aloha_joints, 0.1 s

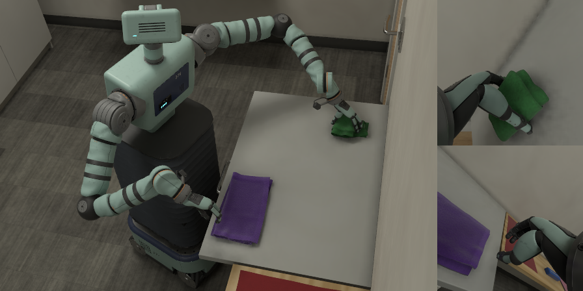R joints 15 50 -3 132 57 -82 52, 484 -268 900, 29 6 -95, 94 19 30, 31, tips 13 18 105, 18 61 105, 3 61 105. L joints 64 75 -73 86 68 -46 66, 598 402 801, 0 0 -100, -99 -15 0, 81, tips 13 11 103, 18 -89 104, 3 -90 105. Torso joints 203. Base. Camera 1234 -985 2320, -47 50 -73, 79 61 -10
[1.112, 1.304, -1.270, 1.501, 1.186, -0.811, 1.159, 1.00, 0.013, 0.011, 0.103, 0.018, -0.089, 0.104, 0.003, -0.090, 0.105, 0.270, 0.873, -0.049, 2.303, 1.001, -1.431, 0.909, 0.38, 0.013, 0.018, 0.105, 0.018, 0.061, 0.105, 0.003, 0.061, 0.105, 0.203, 0.000, 0.000, 0.000]

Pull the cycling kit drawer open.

[1.111, 1.305, -1.269, 1.502, 1.184, -0.811, 1.160, 1.00, 0.013, 0.008, 0.104, 0.018, -0.087, 0.105, 0.003, -0.087, 0.105, 0.270, 0.873, -0.050, 2.303, 1.001, -1.431, 0.909, 0.38, 0.013, 0.018, 0.105, 0.018, 0.061, 0.105, 0.003, 0.061, 0.105, 0.203, 0.000, 0.000, 0.000]
